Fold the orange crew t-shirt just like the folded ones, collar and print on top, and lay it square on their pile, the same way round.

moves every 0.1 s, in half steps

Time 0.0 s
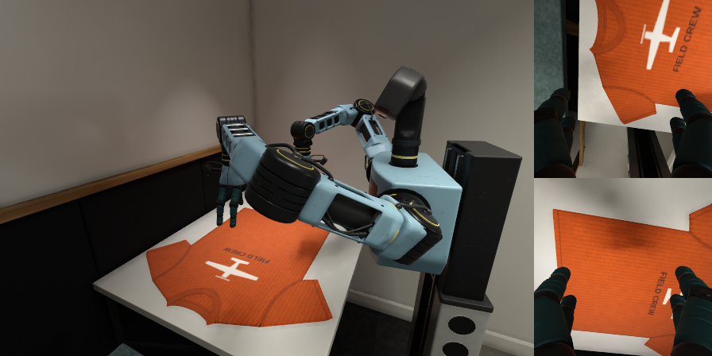C517 R531584487500600500468500405111t519434631i519566631m481566631r481434631e596520526 L477572414500600500532500595112t519566631i519434631m481434631r481566631e505530344

R502502499 L502502499
B504499496
B515495486
B527491473
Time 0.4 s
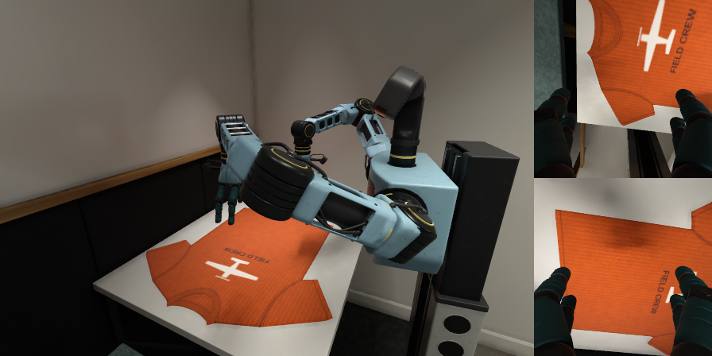C517 R531584491500600500465500406111t519434631i519566631m481566631r481434631e596520528 L475572419500600501535500594112t519566631i519434631m481434631r481566631e501530347

B537488464
B541487460
B538487463
B530490470
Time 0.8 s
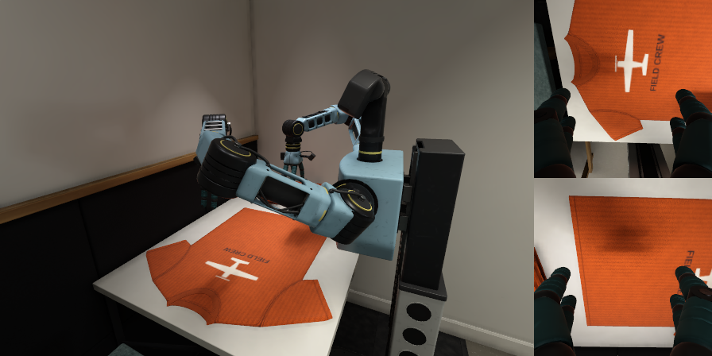C517 R524585511501600499455500411111t519434631i519566631m481566631r481434631e595520538 L460573447501600499545500589112t519566631i519434631m481434631r481566631e481530370

B518494482
hold
hold
hold
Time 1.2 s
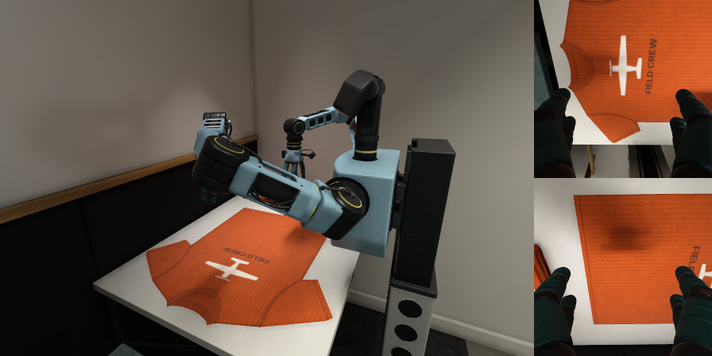C517 R526584513500600500453500412111t519434631i519566631m481566631r481434631e596520541 L461572449500600500547500588112t519566631i519434631m481434631r481566631e476530376

hold
hold
hold
hold
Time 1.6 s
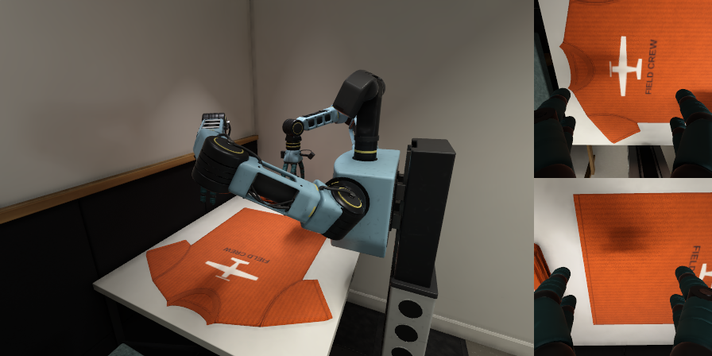C517 R525585514500600500453500412111t519434631i519566631m481566631r481434631e596520541 L460573450500600500547500588112t519566631i519434631m481434631r481566631e476530376

hold
hold
hold
hold
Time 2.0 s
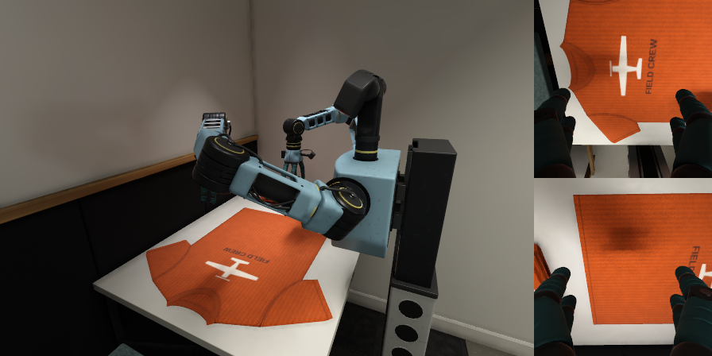C517 R525584513500600500453500412111t519434631i519566631m481566631r481434631e596520541 L460572450500600500547500588112t519566631i519434631m481434631r481566631e476530376

hold
R504502499500502500500 L504502495500498500500
R506502502500506500500 L505504489500494500500
R507504506500514500500 L506508481500486500500
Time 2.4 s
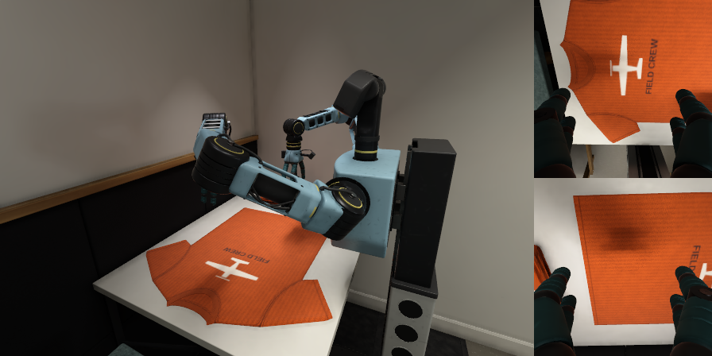C517 R526585514500600500451500413111t519434631i519566631m481566631r481434631e596520541 L460573449500600500545500589112t519566631i519434631m481434631r481566631e476530375

R510504509500520500500 L506510475500480500500
R512506514500526500500 L508514467500474500500
R516506517500530500500 L510516459500468500500
R517506520500534500500 L512518453500464500500
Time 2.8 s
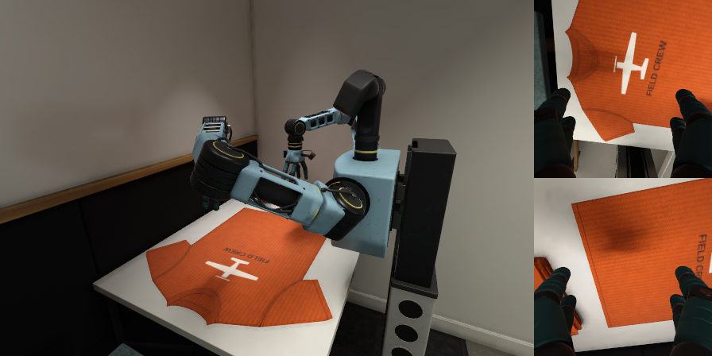C517 R528585516500600499438500421111t519434631i519566631m481566631r481434631e599521542 L461575444500600500530500595112t519566631i519434631m481434631r481566631e476531370

R519508520500538500500 L511518451500462500500
R519508520502538501500 L511520449500460500500
R519508520502540501500 L511520449500460500500
R518508522502538501500 L513520450500460500500
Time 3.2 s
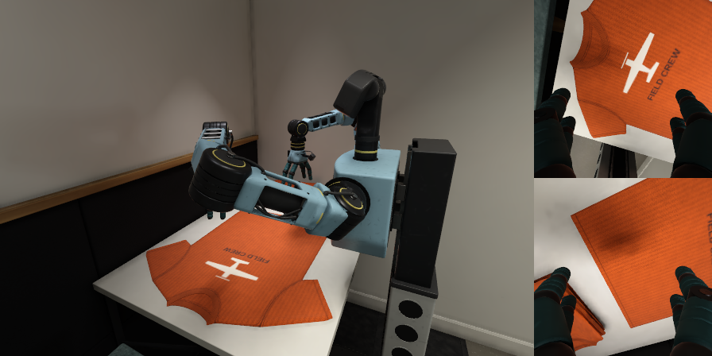C517 R530586520500600500422500438111t519434631i519566631m481566631r481434631e603523543 L463578435500600501507499600112t519566631i519434631m481434631r481566631e478533361

R518508522500540500500 L513520450500460500500
R518508522501538498500 L513520450498460499500
R518508522501540498500 L511520449498460499500e517510457
R519508520500538500500 L511520449498460499500e519510458
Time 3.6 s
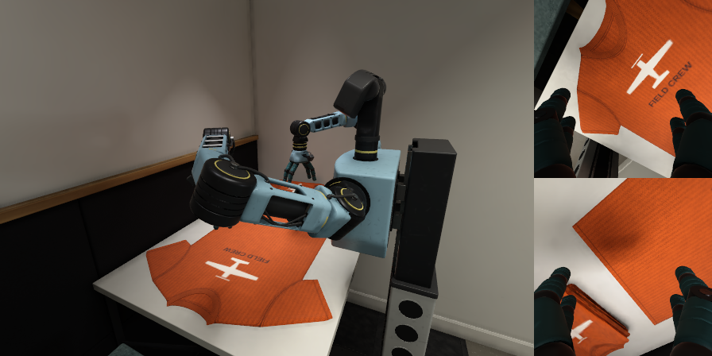C517 R533587524500600500409500457111t519434631i519566631m481566631r481434631e607526543 L465581427500600500483500599112t519566631i519434631m481434631r481566631e480536353

R519508520500540500500 L511520449500460500500
R519508520502538501500 L513518450500460500500
R518508522502538501500 L512520452500460500500
R519508520500538500500 L511520451500462500500
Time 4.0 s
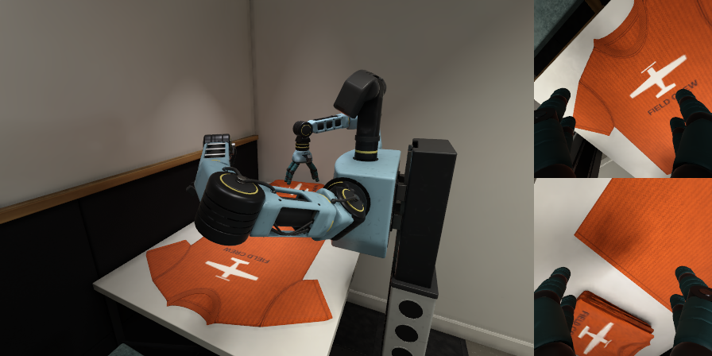C517 R536589528500600500402499479111t519434631i519566631m481566631r481434631e611529544 L466584418499600501460499592112t519566631i519434631m481434631r481566631e484540345

R517508520501536498500 L509518455498464499500
R516508517501532498500 L510516459498468499500
R514506515502526499500 L508514465498474499500
R511506512502520501500 L507512475500480500500
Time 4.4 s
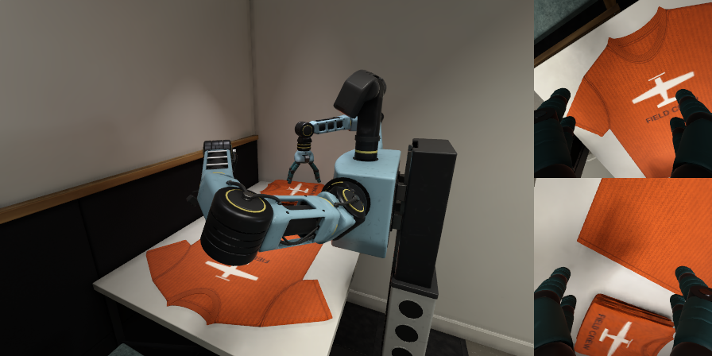C517 R538589531500600500400500496111t519434631i519566631m481566631r481434631e614531544 L468587412500600500445500584112t519566631i519434631m481434631r481566631e487544339

R508504507500514500500 L505508483500486500500
hold
L502502494
R502502501
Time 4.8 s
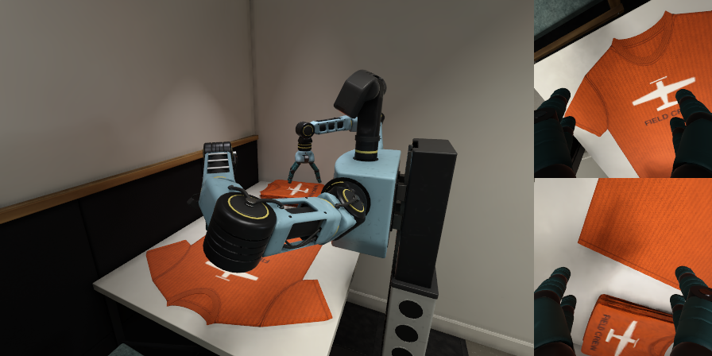C517 R539590532500600499400500502111t519434631i519566631m481566631r481434631e615532544 L468587410500600500440500580112t519566631i519434631m481434631r481566631e488546337

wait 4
R502502499 L502502499
R505504497 L504504499
hold
R502502499
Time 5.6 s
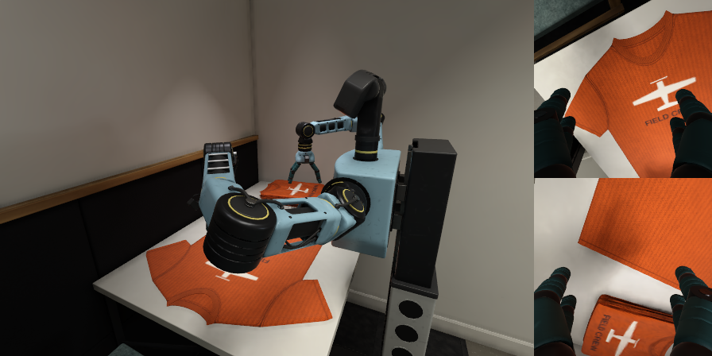C517 R540590532500600500400500502111t519434631i519566631m481566631r481434631e615532545 L468588410500600500440500580112t519566631i519434631m481434631r481566631e488546337

hold
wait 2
R504504499t500506500i500494500m500494500r500506500 L503504497t500494500i500506500m500506500r500494500
R504510499502502501500t500512500i500488500m500488500r500512500 L504508495500498500500t500488500i500512500m500512500r500488500
R506516500502506501500t500512500 L506516493500494500500t500488500i500512500m500512500r500488500
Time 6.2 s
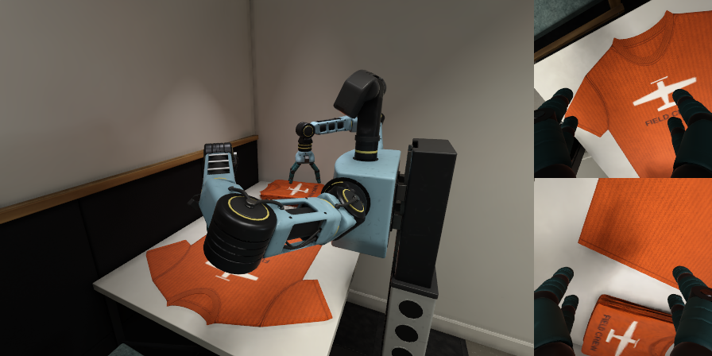C517 R540590532500600500400500502109t519438631i519563631m481563631r481437631e615532545 L468588410500600500440500580110t519563631i519437631m481437631r481563631e488546337

R508524500500510500500t500511500i500489500m500489500r500511500 L509524492500492500500t500489500i500511500m500511500r500489500
R510530503500512500500t500511500i500489500m500489500r500511500 L510532488500490500500t500489500i500511500m500511500r500489500
R511538503500514500500t500511500i500489500m500489500r500511500 L510540486500488500500t500489500i500511500m500511500r500489500
R511544503500516500500t500511500i500489500m500489500r500511500 L513546485500484500500t500489500i500511500m500511500r500489500
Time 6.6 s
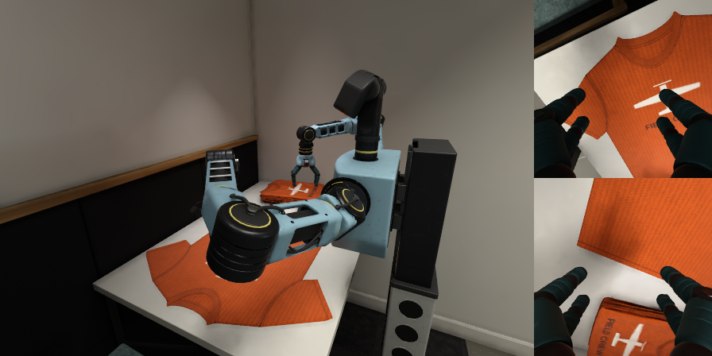C517 R541594532500600500400500508080t519453631i519549632m481549632r481451632e616535545 L469592408500600500436500577081t519548631i519451631m481451631r481549631e489549335

R512548502500518500500t500511500i500490500m500490500r500510500 L513550483500482500500t500489500i500511500m500511500r500489500
R512550502500520500500t500509500i500489500m500489500r500511500 L513552483500482500500t500490500i500511500m500511500r500489500
R514552502500520500500t500505500i500496500m500496500r500504500 L513554483500482500500t500495500i500504500m500504500r500496500
R511552503501520502500t500503500i500496500m500496500r500504500 L511554484500482500500t500497500i500505500m500505500r500495500
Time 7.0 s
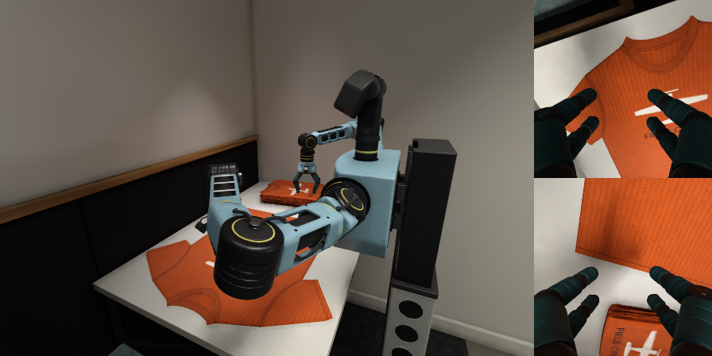C517 R543603533500600500402500520055t519466631i519537632m481537632r481463632e617538546 L471601405500600500428500569054t519534631i519464632m481464632r481536631e491553332

R511554503502520501500t500503499i500496499m500496499r500504499 L510554486500482500500t500497499i500505499m500505499r500495499
R510554501500520500500t500510498i500484497m500484497r500516497 L510556488500482500500t500490498i500515497m500515497r500485497
R510554501500520500500t500504499i500494499m500494499r500506499 L510556488500482500500t500497499i500505499m500505499r500495499
R508552500500520500500t500498500i500501500m500501500r500499500 L509556490500484500500t500503500i500498500m500498500r500502500
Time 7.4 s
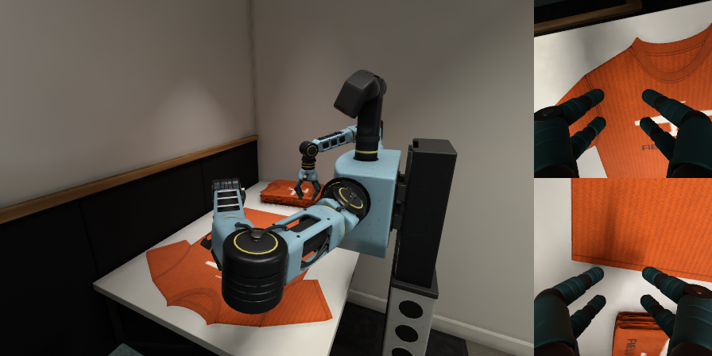C517 R544612533500600500405500532038t519473630i519527630m481527630r481473630e617541547 L473611403500600500421500561038t519528630i519473630m481473630r481527630e493557330

R508552502502520501500 L509556490500482500500i500494501m500494501r500506501
R506552500502518501500t500496501 L508556494500482500500
R506554500499516502500 L508556494500484500500t500501501
R504554499499512502500 L507556496500488500500
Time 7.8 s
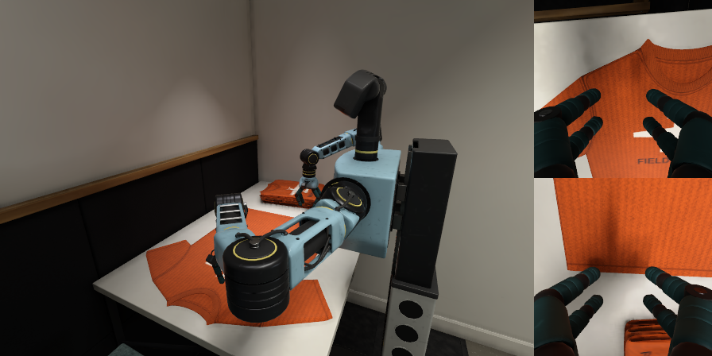C517 R545621534500600500409500542049t519467631i519532631m481532631r481468631e616544549 L474620402501600500415500553049t519533631i519468631m481468631r481532631e494560329

R504554499 L505556497500492500500
R504552499500504500500 L505556497
R504552499e487522509 L505554497500496500500
R502548501502504501500 L505552497
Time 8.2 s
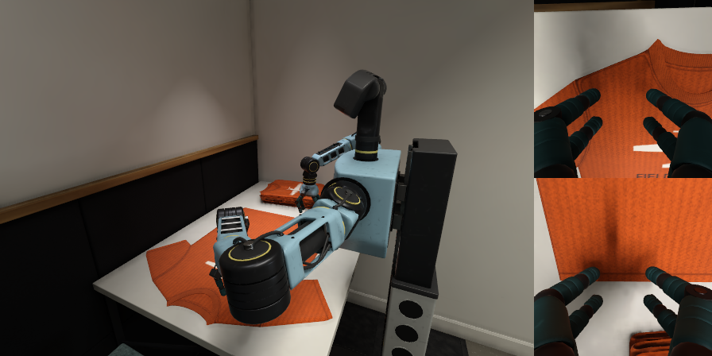C517 R546630534500600500411500545049t519467631i519533631m481533631r481467631e615548550 L475630402501600500413501549049t519533631i519467631m481467631r481533631e493561329

R502546501 L502548499
R501540498 L502542499499498502500
R501534498500502500500 L502536499e495508503
R501526498 L502526499501498502500e500510500
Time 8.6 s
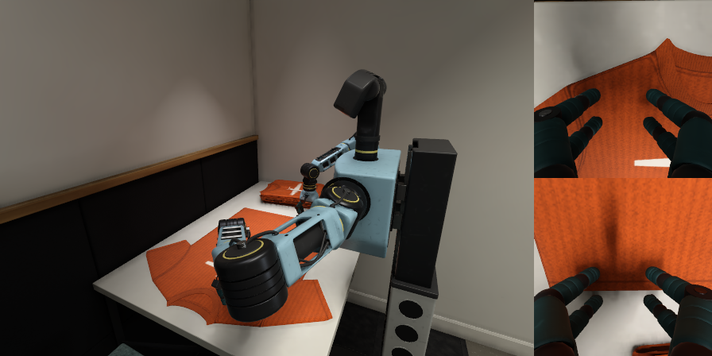C517 R546637534500600500412500547049t519467631i519533631m481533631r481467631e613551551 L475637402500600499412501548049t519533631i519467631m481467631r481533631e492561331

R501518498 L502518499502498501500
hold
hold
R500502500
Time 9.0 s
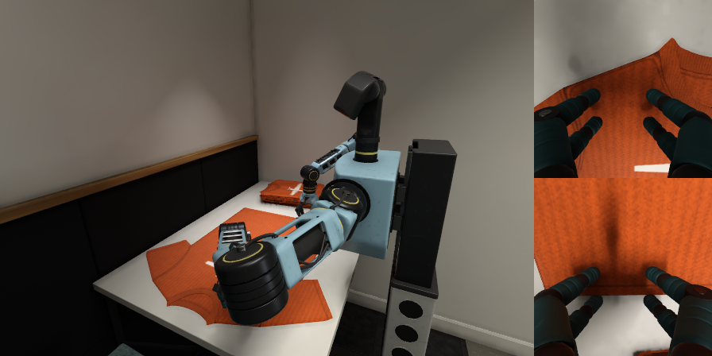C517 R546639534500600500412500547049t519467631i519533631m481533631r481467631e612552552 L475639402500600500412500547049t519533631i519467631m481467631r481533631e492562330

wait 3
R501504496 L503506497
R501506496 L504508495
R504510495e499496502 L506510493
R504510495e499498502 L507510492
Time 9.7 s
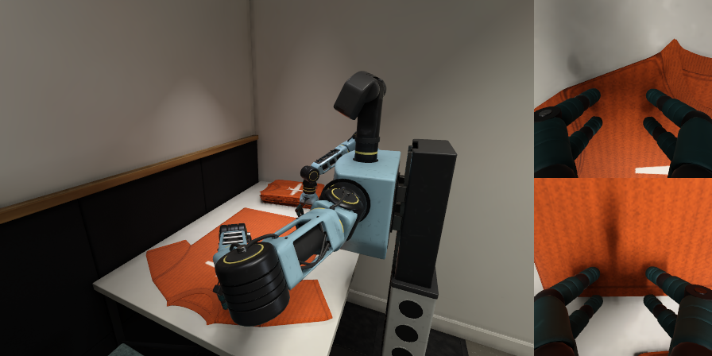C517 R546640533500600500412500547049t519467631i519533631m481533631r481467631e612552552 L475640401500600500412500548049t519533631i519467631m481467631r481533631e492563330

R504510495e499498502 L507510492
R503510497e498496501 L506510493
Re496496501 L506508495
R501504498 Le504504499
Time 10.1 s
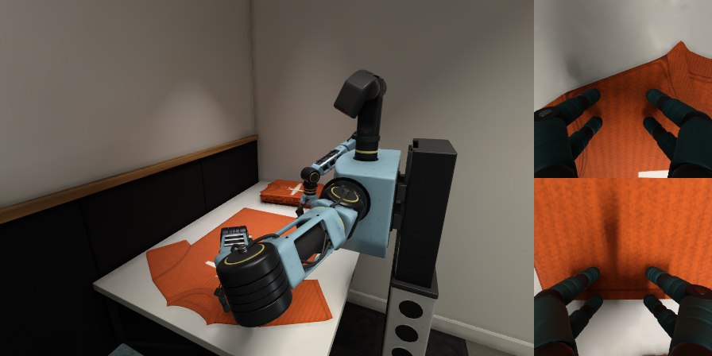C517 R546641533500600500412500547049t519467631i519533631m481533631r481467631e611552552 L476641400500600500412500548049t519533631i519467631m481467631r481533631e493562329

Re500498500
R501502498499500502500
hold
hold
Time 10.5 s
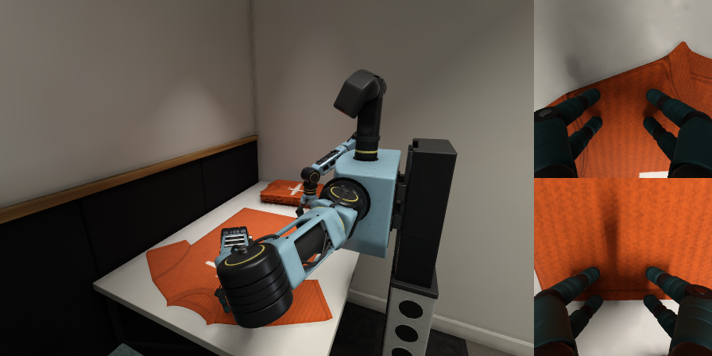C517 R546641533500600500412500547049t519467631i519533631m481533631r481467631e612552552 L476641400500600500412500548049t519533631i519467631m481467631r481533631e493563329

hold
hold
R501504498 L501504498
R501506498 L501506498
R501508498 L501508498
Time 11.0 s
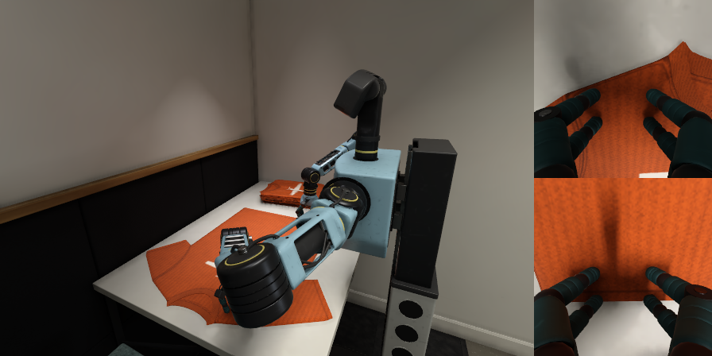C517 R546642533499600500412499547049t519467631i519533631m481533631r481467631e612552552 L476642400500600500412500547049t519533631i519467631m481467631r481533631e493563329

R500508500 L502508501
R500508500 L502508501
R502508501 L502508501
R502508499 L502508499
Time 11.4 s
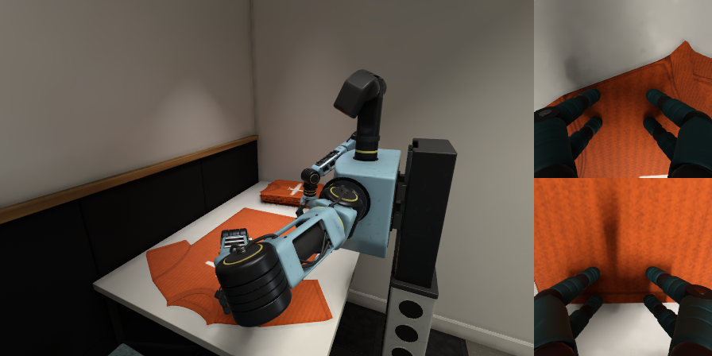C517 R546643533499600500412499547049t519467631i519533631m481533631r481467631e611552552 L476643400500600500412500547049t519533631i519467631m481467631r481533631e493563330

R501508498 L502508499
R501508498 L501508498
R501508498 L501508498
R501508498 L501508498
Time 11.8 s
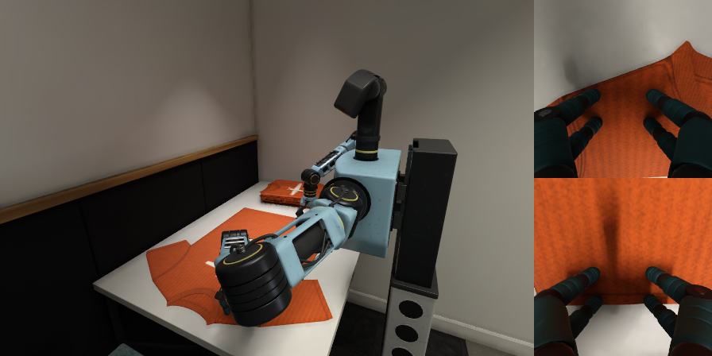C517 R546643533499600500412499547049t519467631i519533631m481533631r481468631e610552552 L476644400500600500412500548050t519533631i519467631m481467631r481533631e493563330

hold
L501508498498498499500
hold
R501506498t500499500r500499501 Lt500500499
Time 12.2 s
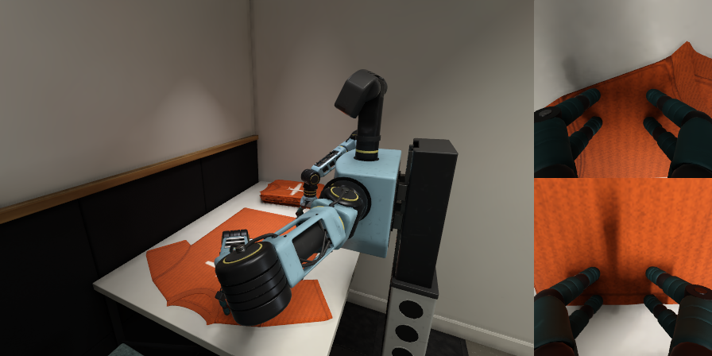C517 R546643533499600500412500547049t519467631i519533631m481533631r481467631e609551553 L476644400500600500412500547050t518533631i519467631m481467631r481533631e492563330

Rm500501501
Ri500501501 Lm500499501r500501501
hold
L501506498500500500500
Rr500498500 Lt500500501
Ri500501500
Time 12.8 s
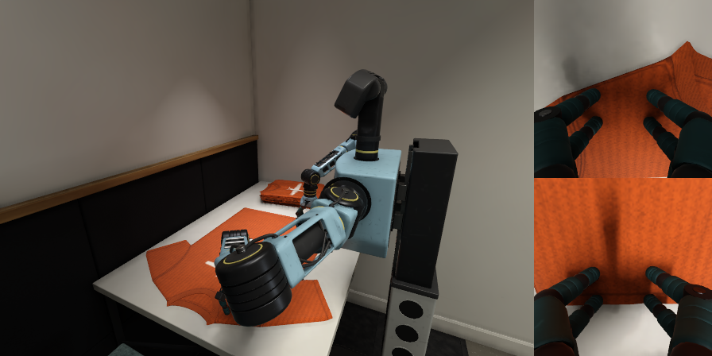C517 R546643533499600500412499547049t519467631i519533631m481533631r481468631e610551552 L476644400500600500412500547050t518533630i519467631m481468631r481533631e492563330

Rt500505500i500495500m500495500r500505500 Lt500495501i500505500m500505500r500495500
hold
R501506498i500495500m500495500 Lt500495500r500495500
Rt500505500i500494500m500495500r500505500 Lt500495500i500505500m500505500r500495500
Rt500505500i500494500m500494500r500505500 Lt500494500i500505500m500505500r500495500
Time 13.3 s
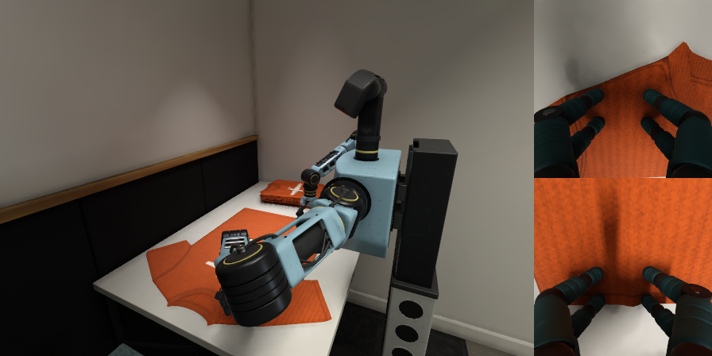C517 R546643533499600500412499547041t519472631i519529632m481529631r481471631e610551552 L476643400500600500412500547041t518529631i519472631m481471631r481529631e492563330

Rt500505500i500494500r500505500 Li500505500m500505500r500495500
Rt500505500i500494500m500494500r500505500 L502506499t500494500i500505500m500505500r500494500
Rt500505500i500494500m500494500r500505500 Lt500494500i500505500m500505500
Rt500505500i500494500m500494500r500505500 Lt500494500i500505500m500505500r500494500
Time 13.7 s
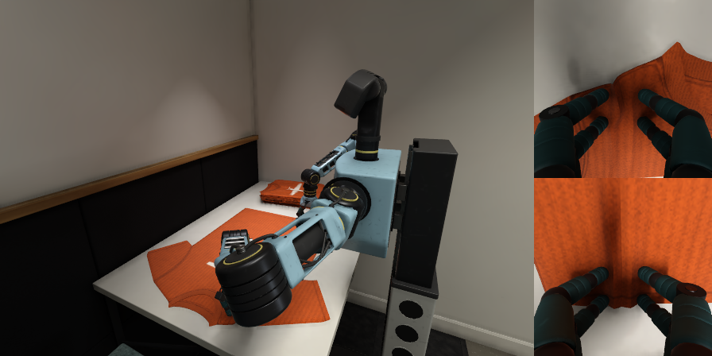C517 R546643533499600500412499547031t519477631i519524632m481525631r481475631e610551552 L476643400500600500412500547031t518524631i519477631m481474631r481525631e493563330

R502506499t500505500i500493500m500494500r500505500 Lt500494500i500505500m500505500r500494500
Rt500505500i500493500m500494500r500505500 Lt500494500i500505500m500505500r500495500
Rt500505500i500493500m500494500r500505500 Lt500494500i500505500m500505500r500495500
Rt500505500i500493499m500494500r500505500 Lt500494500i500505500m500505500r500495500
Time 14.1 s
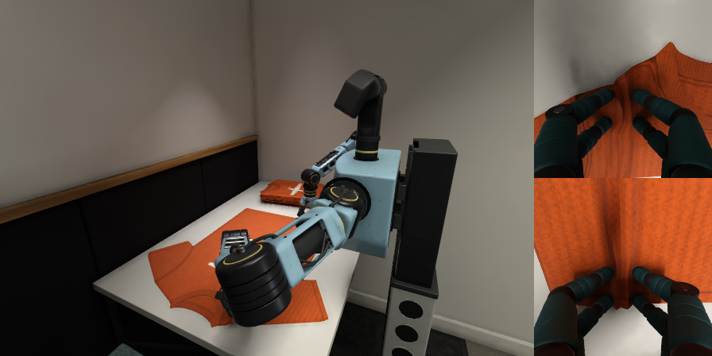C517 R546643533499600500412499547018t519483631i519517632m481518631r481481631e610552552 L476643400499600500412500547018t518517632i519483631m481480631r481519631e493563330

Rt500505500i500493499m500494500r500505500 Lt500494500i500505500m500505500r500495500
Rt500505500i500493500m500494500r500505500 Lt500494500i500505500m500505500r500495500
Rt500505500i500494500m500494500r500505500 Lt500494500i500505500m500505500r500495500
Rt500506500i500494500m500494500r500505500 Lt500494500i500505500m500505500r500495500
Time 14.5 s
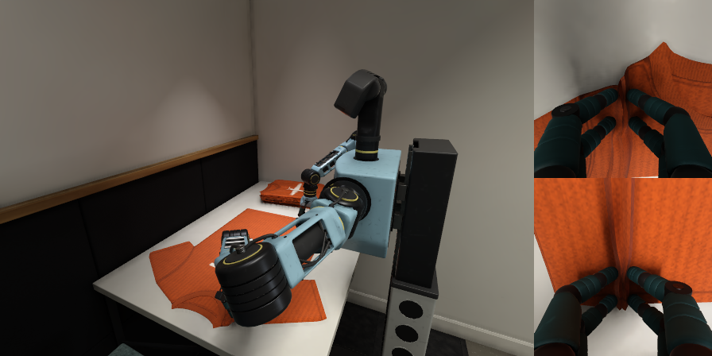C517 R546643533499600500412499547007t519488631i519511632m481512631r481486631e610552552 L476643400499600500412500547008t518511632i519487631m481485631r481514631e492563330

Rt500506500i500493499m500494500r500505500 Lt500493500i500506500m500505500r500495500
Rt500507499i500493499m500494499r500505500 Lt500499499i500507499m500506500r500495500
R502506499t500502499i500497499m500493499r500506500 Li500508499m500506500r500494500
Rm500497499r500507499 L502506501i500503498m500507499r500494499
